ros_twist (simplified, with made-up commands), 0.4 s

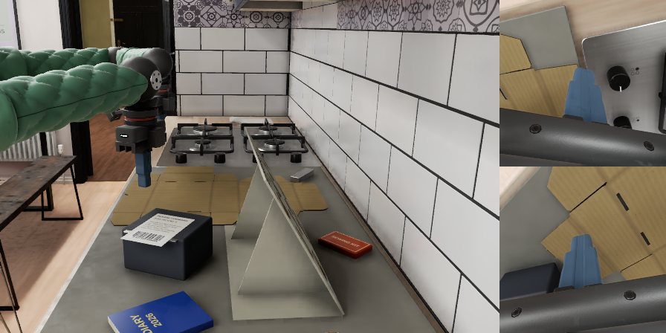R 658 -234 105, 1 0 -100, 43 90 0, 0. L 633 208 104, 0 0 -100, 42 91 0, 0. Base. Camera 826 -1186 414, 5 96 -28, 100 -5 1

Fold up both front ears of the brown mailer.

right_twist: {linear: {x: -0.084, y: -0.060, z: -0.085}, angular: {x: 0.02, y: 0.01, z: -0.32}}
right_gripper: {position: 0.000}
left_twist: {linear: {x: -0.039, y: -0.143, z: -0.068}, angular: {x: 0.00, y: -0.02, z: -0.38}}
left_gripper: {position: 0.000}
cmd_vel: {linear: {x: 0.000, y: 0.000}, angular: {z: 0.000}}
